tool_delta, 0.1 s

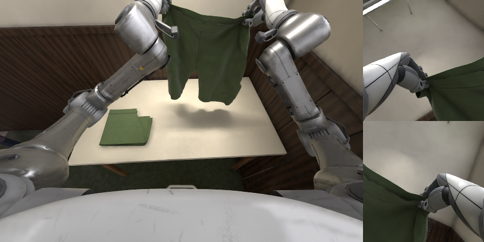R 231 196 564, -25 61 75, -1 -78 63, 0, tips 17 42 135, 26 54 136, 7 54 136, -11 52 131. L -51 151 571, 16 50 85, -9 86 -50, 0, tips 17 -41 135, 25 -53 135, 9 -55 137, -11 -52 132. Base. Camera 761, 0 84 54, 100 0 0

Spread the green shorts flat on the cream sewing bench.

R484517483492490495500t506541478i493476488m499487493r500501500 L515504504498498500500t505460480i493522489m496515492 B500500500
